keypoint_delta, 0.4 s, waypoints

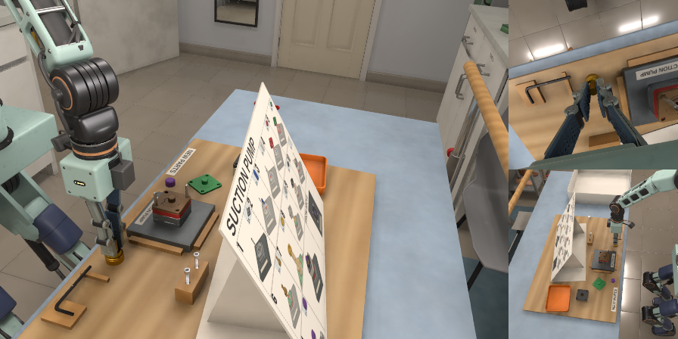R -213 508 540, 0 100 1, 28 -1 96, 13. Base. Camera 569, 3 54 84, 100 -6 0

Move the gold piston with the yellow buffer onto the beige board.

R500502500496500484505500515
